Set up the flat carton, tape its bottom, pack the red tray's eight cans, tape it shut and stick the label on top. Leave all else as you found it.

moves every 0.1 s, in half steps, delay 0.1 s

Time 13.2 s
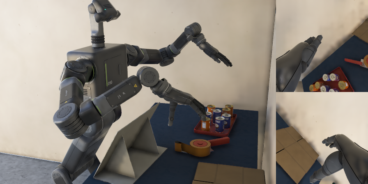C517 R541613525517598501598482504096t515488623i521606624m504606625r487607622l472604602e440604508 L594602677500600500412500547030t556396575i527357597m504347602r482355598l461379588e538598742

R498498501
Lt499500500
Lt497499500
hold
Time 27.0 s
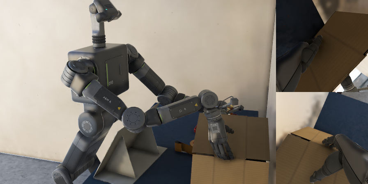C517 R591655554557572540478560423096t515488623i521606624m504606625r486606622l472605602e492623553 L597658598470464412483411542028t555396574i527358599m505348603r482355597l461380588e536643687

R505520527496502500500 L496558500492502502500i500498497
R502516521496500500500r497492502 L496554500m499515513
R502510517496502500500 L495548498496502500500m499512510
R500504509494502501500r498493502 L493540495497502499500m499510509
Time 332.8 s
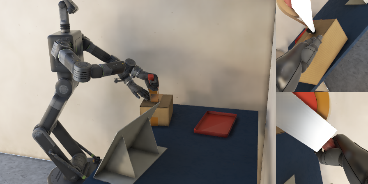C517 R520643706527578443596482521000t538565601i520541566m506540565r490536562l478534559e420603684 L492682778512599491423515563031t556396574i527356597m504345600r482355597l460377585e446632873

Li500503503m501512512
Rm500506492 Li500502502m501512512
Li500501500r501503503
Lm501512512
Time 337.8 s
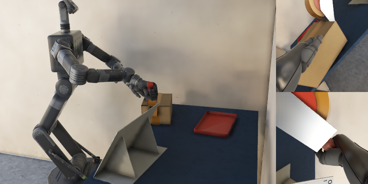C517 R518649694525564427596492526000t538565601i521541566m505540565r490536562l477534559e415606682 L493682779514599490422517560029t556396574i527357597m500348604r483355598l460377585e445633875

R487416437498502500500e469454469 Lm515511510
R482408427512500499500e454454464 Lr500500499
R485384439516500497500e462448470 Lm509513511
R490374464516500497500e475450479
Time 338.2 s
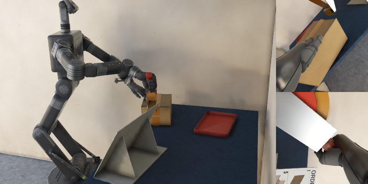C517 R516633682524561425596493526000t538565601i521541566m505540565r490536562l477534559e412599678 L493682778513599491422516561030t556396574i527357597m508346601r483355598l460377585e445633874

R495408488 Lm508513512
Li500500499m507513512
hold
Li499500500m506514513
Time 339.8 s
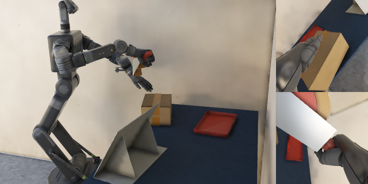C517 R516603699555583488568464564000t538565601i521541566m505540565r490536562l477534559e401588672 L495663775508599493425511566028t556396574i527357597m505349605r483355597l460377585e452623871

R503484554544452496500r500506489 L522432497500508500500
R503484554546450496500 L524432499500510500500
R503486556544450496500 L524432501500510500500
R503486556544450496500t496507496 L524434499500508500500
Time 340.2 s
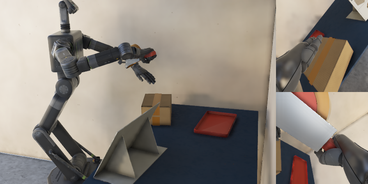C517 R517601711555578530543443570000t538565601i521541566m505540565r490536562l477534559e407594675 L500650774508599493430511570030t556396574i527357597m504346602r483355597l460377585e456615870

R505486556542450496500 L524432499500508500500
R505486556542452498500 L524432499500508500500
R507486556542452498500e598532581 L524430499498510500500e515454487
R507488556540452498500e607522599 L522432497500510500500
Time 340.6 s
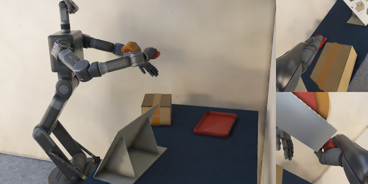C517 R518598722542562567517423561000t538565601i521541566m505540565r490536562l477534559e421602684 L505637773507599492434510574030t556396574i527357597m504346602r483355597l460377585e460607869

R507492554536454500500e605496605 L522436499500508498500
R502494542524468501500 L514456499
hold
hold
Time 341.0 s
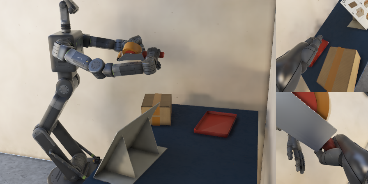C517 R520597732523544587501411545000t538565601i521541566m505540565r490536562l477534559e439603702 L509627772507599492437511577030t556396574i527357597m504346602r483355597l460377585e462599866

R492494500498500504500t496508496
R496494502496500506500
R498496504
hold
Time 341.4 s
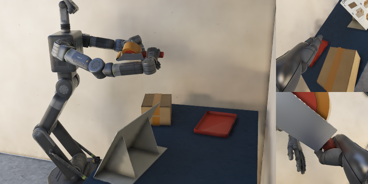C517 R519596732522545587501411546000t538565602i521541566m505540565r490536562l477534559e440603702 L509626772507599492437511577030t556396574i527357597m504346602r483355597l460377585e462599866

hold
hold
R492494502498500504500
hold
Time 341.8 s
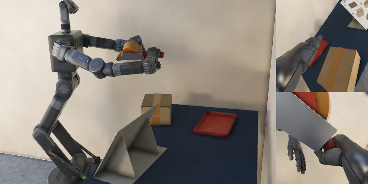C517 R519597732522545586502411546000t538565602i521541566m505540565r490536562l477534559e440603702 L509627772507599492437511577030t556396574i527357597m504346602r483355597l460377585e462599866

Ri500504487
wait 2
B501500498
Rr499506489 B505499493
B511497484
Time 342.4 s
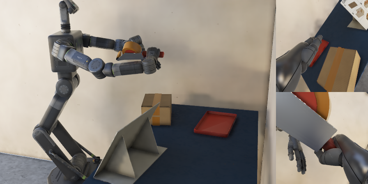C517 R519596732522546586502411546000t538565602i520541566m505540565r490536562l477534559e439603702 L509627772507599492437511577030t556396574i527357597m504346602r483355597l460377585e462599866

Ri501504487 B518495474
B525494465
B531492456
B536491449
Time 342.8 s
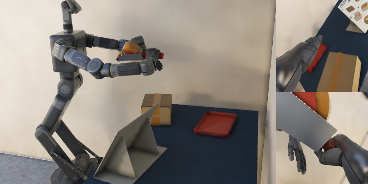C517 R520596720528546584505411546000t538565602i520541566m505540565r490536562l477534559e439603696 L513626761507599491443511581030t556396574i527357597m504346602r483355597l460377585e473599857

B540489442
B544488436
R493494504499500502500 B549486429
Rm499506492 B552485424
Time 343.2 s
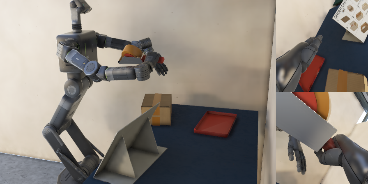C517 R520596692541546579513411545000t538565602i520541566m505540565r490536562l477534559e436603681 L520627733505599490457511590030t556396574i527357597m504346602r483355597l460377585e496599835

B554483420
B556483418
Rm500506492 B558483416
B557483416
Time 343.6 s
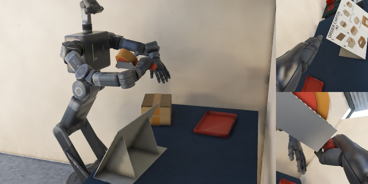C517 R512597653558546567523412541000t538565602i520541566m505540565r490536562l477534559e427603662 L521627693503599490479511597030t556396574i527357597m504346602r483355597l460377585e521599798

B556483418
Rr500506488 B556483418
R495494504500500503500 B555484420
Ri502504487m501506492 B551485425
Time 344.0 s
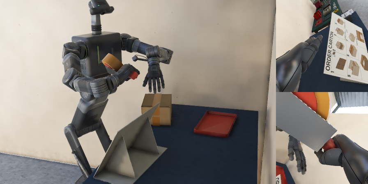C517 R493596615573546551532412534000t538565602i520541566m505540565r490536562l477534559e413604644 L512626652500599489503511599030t556396574i527357597m504346602r483355597l460377585e539599753

B549486429
B545487434
Rt495509495 B540489442
Ri501504487 B536490448
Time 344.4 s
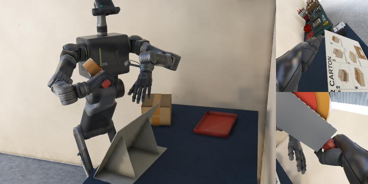C517 R471597586582546534538412527000t538565602i521541566m506540565r490536562l477534559e399603632 L497627618498599490524510596030t556396574i527357597m504346602r483355597l460377585e544599713

B530492456
Rm500506492 B524494465
R502494510 B519495473
B512497483
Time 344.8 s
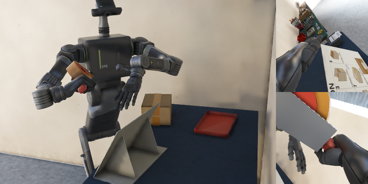C517 R453597571586546523542412521000t538565602i521541566m506540565r490536562l477534559e388604627 L484627599497599490537510592030t556396574i527357597m504346602r483355597l460377585e543599687

B505499492
Rt496508495i500504487 B492499512
B485497524
hold
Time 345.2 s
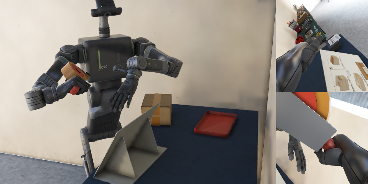C517 R450597568586546521542412520000t538565602i521541566m506540565r490536562l477534559e386604626 L481627596496599490539510591030t556396574i527357597m504346602r483355597l460377585e543599682

hold
hold
hold
Rr500506489
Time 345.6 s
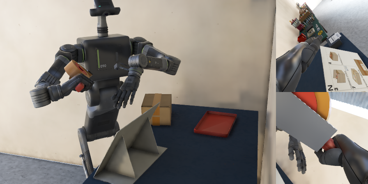C517 R453596572586546523541412522000t538565602i520541566m506540565r490536562l477534559e388603626 L483626601497599489536511593030t556396574i527357597m504346602r483355597l460377585e542599687

hold
hold
Ri501504487
hold
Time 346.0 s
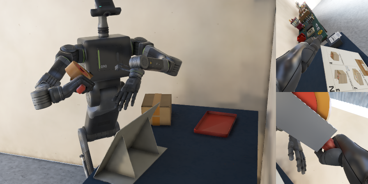C517 R454596571586546524542412522000t538565602i520541566m506540565r490536562l477534559e388603626 L484627600496599490536511593030t556396574i527357597m504346602r483355597l460377585e542599687

hold
Rt497508495
R500494504
hold
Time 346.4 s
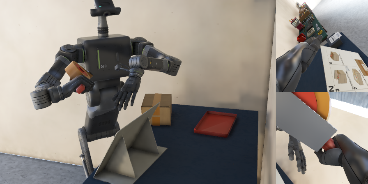C517 R453597571586546524541412522000t538565601i520541566m506540565r490536562l477534559e388603626 L483627600497599490536511593030t556396574i527357597m504346602r483355597l460377585e542599687

Rt496508496
Rm499506492
hold
Rl501505485
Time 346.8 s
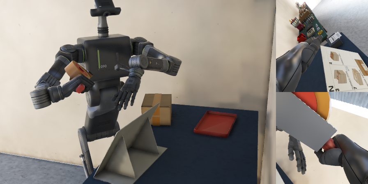C517 R453596571586546523541412522000t538565602i520541566m505540565r490536562l477534559e388603626 L483627600497599490536511593030t556396574i527357597m504346602r483355597l460377585e542599687

R502496505m500506492
Lt503501500
Lt522518508i498503503m500502501r500501501
Rl499507485 Lt529550524i496508506m500508504r501504503l501499500
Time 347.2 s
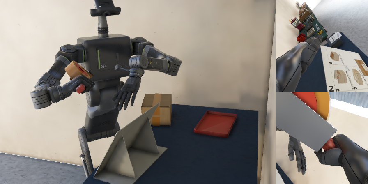C517 R453596571586546524541412522000t538565602i520541566m505540565r490536562l478534559e388603626 L483627600496599490536511593031t558397574i527357597m504346602r483355597l460377585e542599687

Lt511582537i495509507m500517506r503507505l505499500
Lt469599532i496510506m500516503r504511506l507499499
Lt437589510i498506504r503507503l507499499
Rt496508495m501506492 Lt446554496m500505499r502504501
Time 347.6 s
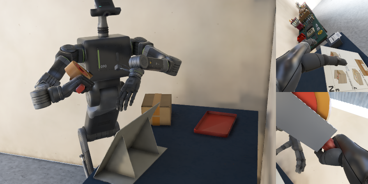C517 R453596571586546523541412522000t538565602i520541566m505540565r490536562l477534559e388604626 L483627600497599490536511593096t562495617i521369606m504365608r486366604l466376584e542599687

Lt468528489m500504500r501502500
Lt488511493
Rr499505488 Lt495505495
hold
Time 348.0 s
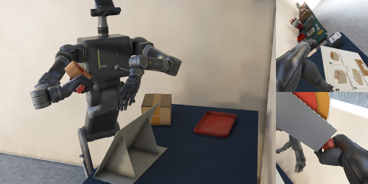C517 R453596571586546524541412522000t538565602i520541566m506540565r490536562l477534559e388604626 L483627600497599490536511593096t517536608i521370607m504370608r487369604l469375584e542599687

R512496511 L513480513497504505500t499496504i500505505m500505505r500505505l502503504
R537496523i502504487 L538442531494516517500t499494506m500510509r500510509l503508509
R561496535e511536510 L563408548488524528500t500496504i500506505m500505504r500505505l502505505
R571492541e515536510 L574394553486528531500t500497502i500506504m500505503r500506504l501504504
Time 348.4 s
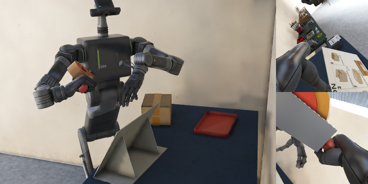C517 R457597573586546524542412522000t538565602i521541566m506540565r490536561l477534559e387605626 L487620603489599488541516590096t515532611i521375611m504376614r487376611l471381590e546599690

R571494541m500506492e516530508 L574394553486528533500t500497502m500502502
R569496537i501504487e514522507 L570394551487528534500i500503502
R565498535e517518506 L569396550487528534500t500497502
R565494535e521516506 L567396550488530532500t500497501i500503501m500502500
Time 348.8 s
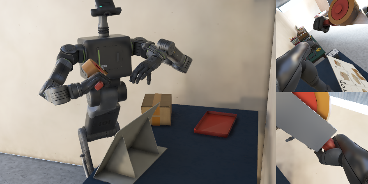C517 R472597581585546523542412522000t538565602i521541566m506540565r490536561l477534559e390612628 L501599613465592483552534579096t515528614i521380615m504379617r488379613l472383592e558599701

R568494539r500506489e524516505 L569396550488530532500t500500499i500500501m500501500
R569496537e526514506 L570396551488530532500t500499500i500499500
R570496538e529510504 L570398551488528532500t500500501
R570496538i500504487e529508504 L567398550488528532500t501500501
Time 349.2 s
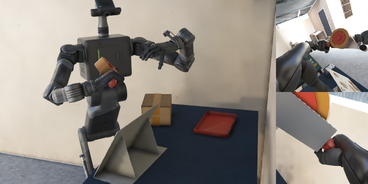C517 R485596587586546523542412522000t538565602i521541566m506540565r490536562l477534559e394616629 L513579622443580484556553564096t515526614i521380616m504380617r488379613l472383592e562598706

R573496541e532506503 L555412546487526529500
R578496542e538506504 L533436537489522526500t500500499
R588496547e549504505 L503468526493516519500
R599496552l499506485e557504507 L470508511497510510500
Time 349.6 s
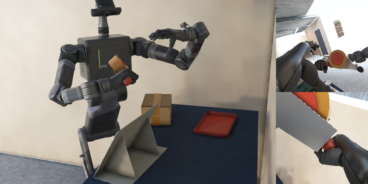C517 R501596595586546524542412522000t538565602i520541566m506540565r490536562l477534559e401618630 L522563630426567489554568549096t515526615i521380615m504380617r488379613l472383592e562595705

R593496551e555502507 L442542500
R570496540501502503500m499506492e542500506 L420564493t500501500
R540494523e525496504 L414568492
R515494510e513496502 L418562494
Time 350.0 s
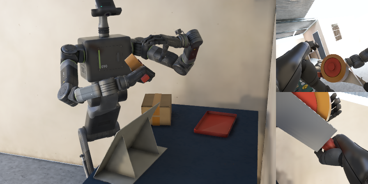C517 R518597603585547523542412522000t538565602i520541566m505540565r490536562l477534559e411619632 L511571630424565491554570547096t515526615i521380615m504380617r488379613l472383592e560603705

Ri501504487e504496500 L431550494
L446540495499500502500
Rm500506492 L463528497
L482514500
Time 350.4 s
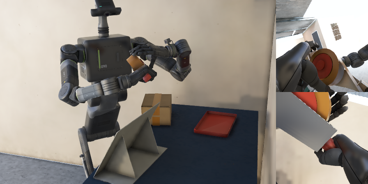C517 R519596604586547523542412522000t538565602i520541566m505540565r490536562l477534559e413619632 L498581628424564491553570547096t515526615i521380615m504380617r488379613l472383592e557611705

Rm501506492 L494502504
Rl499507485
hold
R496496503
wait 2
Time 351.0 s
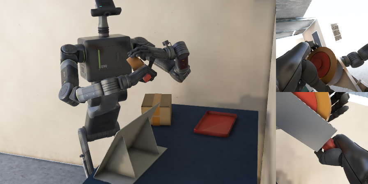C517 R519596604586546523542412522000t538565602i520541566m506540565r490536562l477534559e413619632 L497583628424564491553570547096t515526615i521380615m504380617r488379613l472383592e556613705

L497498501
Rl500507485
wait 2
Lt500496502i500506504m500505503r500504503l500503503
Rt495508496 Lt500495503
Li500506504m500504503r500505503l500504504
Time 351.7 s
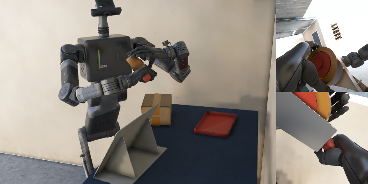C517 R519597604586546523542412522000t538565602i520541566m506540565r490536562l478534559e413619632 L497583628424564491553570547096t515526615i521381616m504381617r488380614l472383593e556613705

Lt500499501i500506503m500504503r500505503l500505504
Lt500503498i500506503m500504503r500504503l500505504
Rl499506485 Li500505503m500505503r500504503l500504503
Rt496508495i502504487 Li500499500m500505503r500505503l500504503
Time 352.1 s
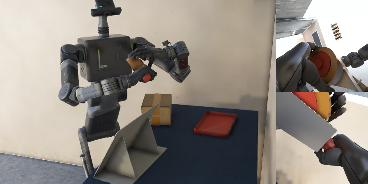C517 R519597604586546523542412522000t537565602i520541566m506540565r490536562l478534559e413619632 L497583628424564491553570547096t515523617i521389621m504387622r488387618l472389598e556613705

L498498504m500505503r500506503l500506504
Rm500506492 Lm500505502r500506502l501506504
Lm500505501r500505501l501505503
Lm500505500r500505500
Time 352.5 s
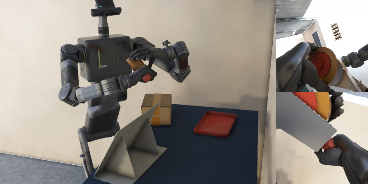C517 R519597604586546523542412522000t537565602i521541566m506540565r490536562l477534559e413619632 L497582628424564491553570547096t515526615i521388621m504394625r488393621l472396602e556613705

Ri501504487 Lm499504500r500505500l500503502
Li500503501m499500500r500502500l500501500
Lt500489504i500509503m500503500
Rt497508496l499507485 Lt501477509i500515505m500507501r500499500
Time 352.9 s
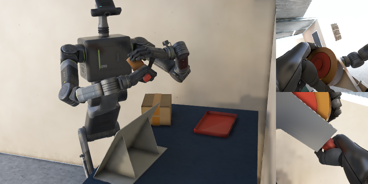C517 R519597604586546522542412522000t537565602i521541566m505540565r490536562l477534559e413619632 L497582628424564491553570547096t515525615i521389621m504397625r488399622l472400604e556613705

Lt501468509i500520505m500511501
Ri500504487 Lm500512501
Rt496508495 Li499521505m500514501r500501500l500500501
L496498503500500500500m500515500
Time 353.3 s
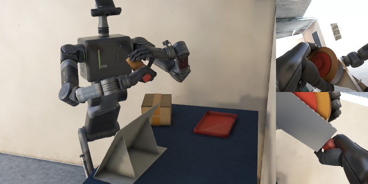C517 R518597604585546523542412523000t538565603i520541566m505540565r490536562l477534559e413619632 L497583628424564491554570547096t515513621i522392622m504396626r488398622l472399604e556613705

Lt501479503i499522505
R499496502505502503500
Rt496508495i501504488m499506493
hold
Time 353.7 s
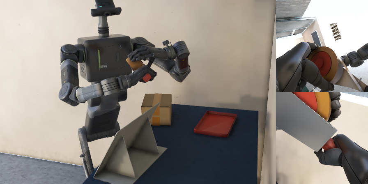C517 R518597604585546524542412522000t538565602i520541566m505540565r490536562l477534559e413619632 L497583628424565492554570547096t516512622i521390622m504396625r488399622l472400604e556613704

R500498500500502500500t498500500i500500499m500500499r500500498l500503496
Rt499495505i500495508m501499502r500500499
Rt498480516i500498533m500500519r500497508l501501499 Lt500481503i499524506m500518501
Rt486451523i501525554m499523548r499509538l501499518
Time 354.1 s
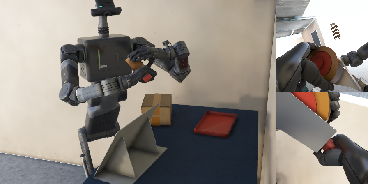C517 R518596604585546524541412523000t539559606i520538572m505539568r490535564l477535562e413619632 L497583628424565492555569547096t515512622i522390622m504395625r488399622l472400604e556613704

Rt480440516i502563547m499554554r496544557l498520542 Lt500481503i498524506
Rt484453505i501563521m499563535r499569545l494557542 Lt500481503i498526506r500505501
Rt489472497i499534501r499554518l492565520
Rt492483495i499513496m500518500l497543499 Lt497481502i499525506r500503501
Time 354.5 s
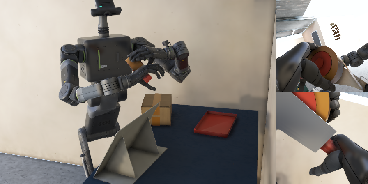C517 R519596604585546523542412522083t521498626i522598627m504595626r488587624l473573610e413619632 L497583628424565491554570547096t518515622i520389621m504395625r487400622l472400604e556613704

Rt495492498i500507498m500507500r499512498l501518494
Rr499509499l501508496 Lt494482502i500525506m501519501r501502500
Rm500502500
R495494502l500502499
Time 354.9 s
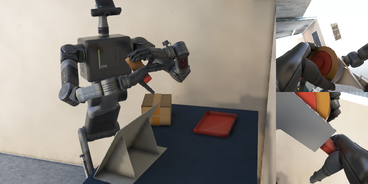C517 R519597604585546523542412522096t515487623i521605625m504606626r487606622l472603603e413619632 L497583628424564491554570547096t518513622i520389621m504395625r488400622l472400604e556613705

R457474492 Lt493483502i500525506
R413450481e438484485
R382436472e420476482
R380438471497500501500e422472485 L496496503
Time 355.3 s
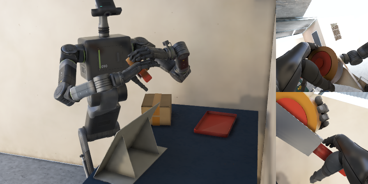C517 R508591601585547523542412522096t515487623i521605624m504607626r487607622l472604602e407618631 L497583628424564491553570547096t516514622i521389621m504395625r488400622l472400604e556613705

R391466472486500506500e432472488 L511502505504492497500
R410502475471500512500e443476493 L529512510510482494500
R430542478456502520500e450480497 L546520515514472489500
R443568480444502526500e450484502 L556524517517466488500
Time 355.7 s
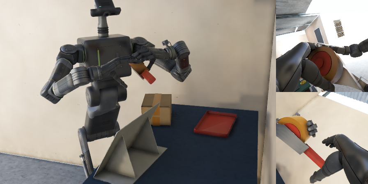C517 R487587595583553516547418532096t515487623i521605624m504607626r487607622l472604602e392613628 L500585629427567488552566555096t516514622i521389621m504395625r488400622l472400604e558613707

R446582482439502527500 L561526517520464488500i500526506m501520501r501503501
R445584481436502528500 L561526517520462488500
R445580481436500528500 L559524516520462488500
R445578481435498530500 L558526518521462486500
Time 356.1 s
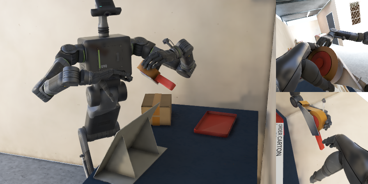C517 R476604589571569488560448560096t515487623i521605624m504607626r487607622l472604602e382611629 L512591631437575480540553574096t516514622i522390621m505395625r488400622l472400604e567611719

R446570482437496531500 L559528516521462486500
R448566483439494532500 L559526516521462486500
R450560484442492531500 L557526515520462488500t496482502i499527506r500504501
R449556485443490534500e458486512 L557526515521462486500
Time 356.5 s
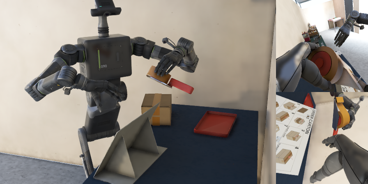C517 R465619584557571459565491576096t515487623i521605624m504607626r487607622l472604602e372610632 L525598634450583477522538590096t515514622i522390621m505395625r488400622l472400604e573607730

R449550485443488536500e459480511 L560528515521462486500
R449544485443486536500e463484511 L560528515521462486500
R451538486445486537500 L560528515521462486500t498482502i498527506r501503500
R451532486447484538500 L560528515521460486500
